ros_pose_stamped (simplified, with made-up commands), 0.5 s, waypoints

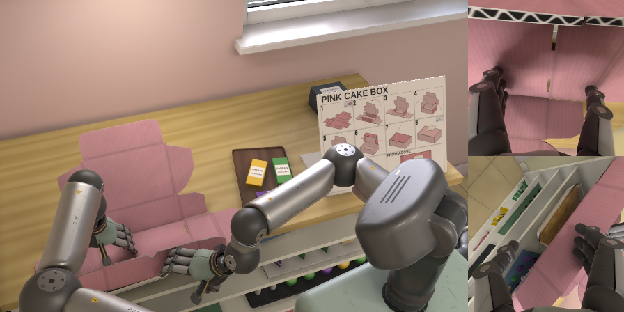R 475 191 887, 52 35 -78, 51 60 61, 93, tips 0 -56 145, 23 54 147, 0 54 147, -23 54 146. L 647 348 880, 22 -6 -97, 12 99 -3, 126, tips 0 77 144, 23 -76 146, 0 -74 146, -23 -74 146. Base. Camera -191 449 1920, 65 -37 -67, -47 -88 3
right_pose: {position: {x: 0.4750, y: 0.1911, z: 0.8870}, orientation: {x: 0.353, y: 0.875, z: 0.275, w: 0.187}}
right_gripper: {position: 0.0927}
right_thumb: {thumb_x: 0.0000, thumb_y: -0.0560, thumb_z: 0.1446}
right_index: {index_x: 0.0230, index_y: 0.0544, index_z: 0.1469}
right_middle: {middle_x: 0.0000, middle_y: 0.0545, middle_z: 0.1468}
right_ring: {ring_x: -0.0230, ring_y: 0.0539, ring_z: 0.1459}
left_pose: {position: {x: 0.6469, y: 0.3478, z: 0.8796}, orientation: {x: 0.057, y: 0.992, z: -0.024, w: 0.114}}
left_gripper: {position: 0.1261}
left_thumb: {thumb_x: 0.0000, thumb_y: 0.0770, thumb_z: 0.1441}
left_index: {index_x: 0.0230, index_y: -0.0758, index_z: 0.1461}
left_middle: {middle_x: 0.0000, middle_y: -0.0743, middle_z: 0.1464}
left_ring: {ring_x: -0.0230, ring_y: -0.0743, ring_z: 0.1464}
base: {forward: 0.0000, left: 0.0000, turn_left: 0.000}

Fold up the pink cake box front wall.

right_pose: {position: {x: 0.5032, y: 0.1889, z: 0.8908}, orientation: {x: 0.411, y: 0.895, z: 0.140, w: 0.105}}
right_gripper: {position: 0.0935}
right_thumb: {thumb_x: 0.0000, thumb_y: -0.0560, thumb_z: 0.1445}
right_index: {index_x: 0.0230, index_y: 0.0548, index_z: 0.1468}
right_middle: {middle_x: 0.0000, middle_y: 0.0548, middle_z: 0.1468}
right_ring: {ring_x: -0.0230, ring_y: 0.0630, ring_z: 0.1453}
left_pose: {position: {x: 0.6436, y: 0.3495, z: 0.8682}, orientation: {x: 0.061, y: 0.992, z: -0.019, w: 0.111}}
left_gripper: {position: 0.1187}
left_thumb: {thumb_x: 0.0000, thumb_y: 0.0723, thumb_z: 0.1456}
left_index: {index_x: 0.0230, index_y: -0.0660, index_z: 0.1493}
left_middle: {middle_x: 0.0000, middle_y: -0.0742, middle_z: 0.1465}
left_ring: {ring_x: -0.0230, ring_y: -0.0742, ring_z: 0.1465}
base: {forward: 0.0001, left: 0.0000, turn_left: 0.000}
